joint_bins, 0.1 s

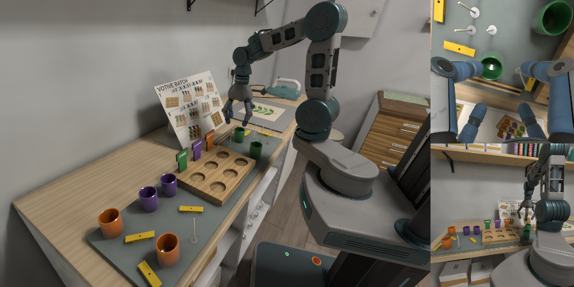R joints 53 -25 4 118 0 58 -72, 437 -282 137, 0 0 -100, 72 69 0, 80, tips 0 -50 157, 49 0 158, 0 49 157, -49 0 157. Torso joints 572. Camera 357 580 520, 17 -84 -52, -97 -23 5

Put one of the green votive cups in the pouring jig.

130 128 131 131 128 122 124 128 128 128 128 128 128 128 128 128 128 128 128 128 128
